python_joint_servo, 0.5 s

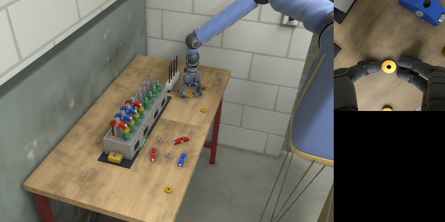R joints 89 54 -125 89 -55 0 -98, 733 -499 -1, 0 1 -100, -72 -69 0, 35, tips 0 -30 158, 15 28 159, -15 28 160. Torso joints 881. Base. Camera 250 1156 1162, 29 -75 -60, -93 -36 0
arm.servo_j([1.560, 0.939, -2.178, 1.562, -0.952, 0.000, -1.708])
arm.gripper.move(0.035)
arm.move_thumb(0.000, -0.030, 0.158)
arm.move_index(0.015, 0.028, 0.159)
arm.move_middle(-0.015, 0.028, 0.160)
torso.move(0.881)
base.move(0.000, 0.000, 0.000)

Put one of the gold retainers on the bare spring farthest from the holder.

arm.servo_j([1.557, 0.938, -2.178, 1.560, -0.950, 0.001, -1.709])
arm.gripper.move(0.022)
arm.move_thumb(0.000, -0.024, 0.159)
arm.move_index(0.015, 0.020, 0.160)
arm.move_middle(-0.015, 0.020, 0.160)
